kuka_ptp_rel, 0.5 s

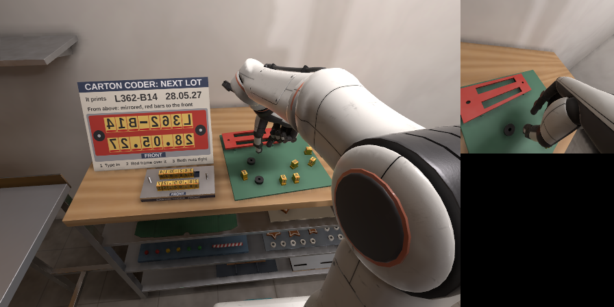R joints -9 1 108 -54 70 60, 585 -15 95, -4 6 -100, 56 -82 -7, 17, tips 29 33 177, 30 81 178, 9 62 105, -14 57 94, -31 56 87. Torso joints 381. Base. Camera 24 151 593, 73 -5 -68, -7 -100 0

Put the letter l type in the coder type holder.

PTP_REL {A1 7.61, A2 7.00, A3 -7.13, A4 -4.59, A5 9.12, A6 7.89}
GRIP(17.8)
